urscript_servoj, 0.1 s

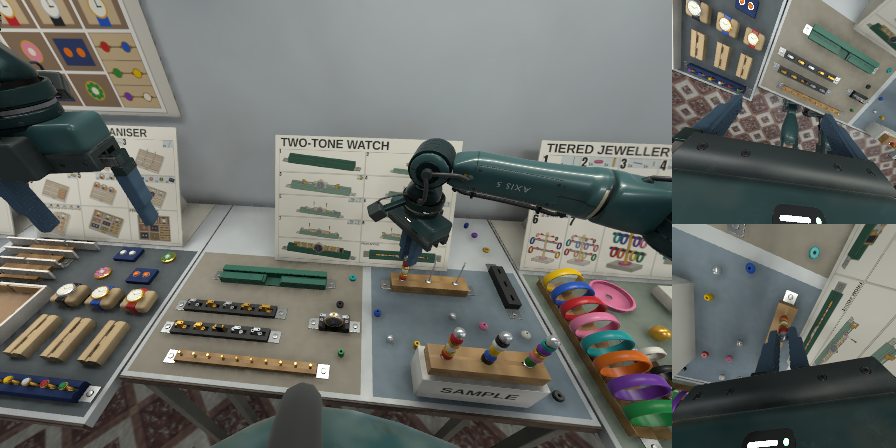R joints 86 46 -88 102 -94 89 -55, 462 -198 99, 0 0 -100, 93 37 0, 13. L joints 114 57 -88 108 -71 106 -126, 403 259 289, 1 0 -100, 0 -100 0, 110. Torso joints 315. Base. Camera 114 -10 493, 76 -9 -64, -11 -99 0
servoj([1.4934, 0.7990, -1.5430, 1.7862, -1.6324, 1.5555, -0.9627]) # right
rq_move(224) # right
servoj([1.9879, 0.9987, -1.5372, 1.8885, -1.2344, 1.8573, -2.1988]) # left
rq_move(0) # left
set_torso([0.315])
set_base([0.000, 0.000, 0.0000])

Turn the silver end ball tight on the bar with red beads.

servoj([1.4814, 0.7980, -1.5267, 1.7855, -1.6387, 1.5660, -0.5103]) # right
rq_move(255) # right
set_base([0.000, 0.000, -0.0001])
